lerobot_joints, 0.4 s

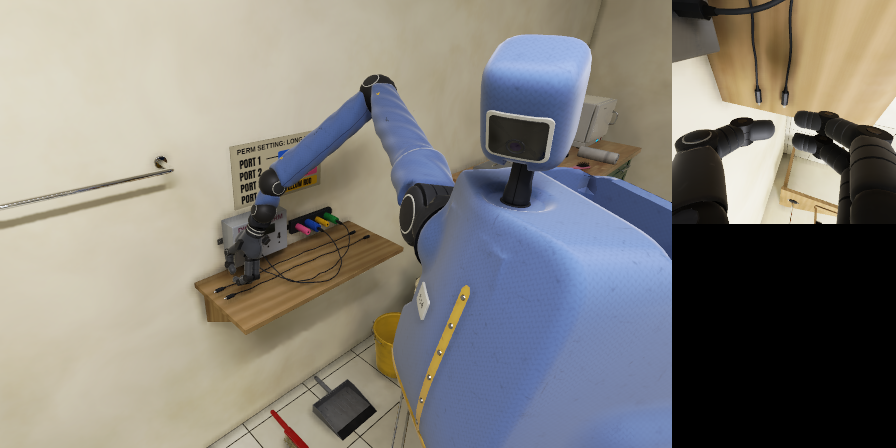R joints 8 109 -40 120 -32 -8 -16, 551 -682 975, 40 -1 -92, -55 79 -25, 21, tips 0 -22 158, 15 21 160, -15 21 160. Torso joints 791. Base. Camera 418 520 1778, -15 -88 -45, -99 15 3
{"j1.pos": 7.9, "j2.pos": 109.1, "j3.pos": -39.9, "j4.pos": 120.3, "j5.pos": -32.1, "j6.pos": -8.4, "j7.pos": -16.0, "grip.pos": 14, "thumb_x.pos": 0.0, "thumb_y.pos": -22.2, "thumb_z.pos": 158.4, "index_x.pos": 15.2, "index_y.pos": 21.0, "index_z.pos": 160.2, "middle_x.pos": -15.2, "middle_y.pos": 21.0, "middle_z.pos": 160.3, "t1.pos": 791.0, "forward.pos": 0.0, "left.pos": 0.0, "turn_left.pos": 0.0}

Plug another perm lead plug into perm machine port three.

{"j1.pos": 7.7, "j2.pos": 108.2, "j3.pos": -39.1, "j4.pos": 119.7, "j5.pos": -32.2, "j6.pos": -7.5, "j7.pos": -17.8, "grip.pos": 14, "thumb_x.pos": 0.0, "thumb_y.pos": -22.9, "thumb_z.pos": 159.1, "index_x.pos": 15.2, "index_y.pos": 21.1, "index_z.pos": 160.2, "middle_x.pos": -15.2, "middle_y.pos": 21.8, "middle_z.pos": 160.7, "t1.pos": 791.0, "forward.pos": 0.0, "left.pos": 0.0, "turn_left.pos": 0.0}
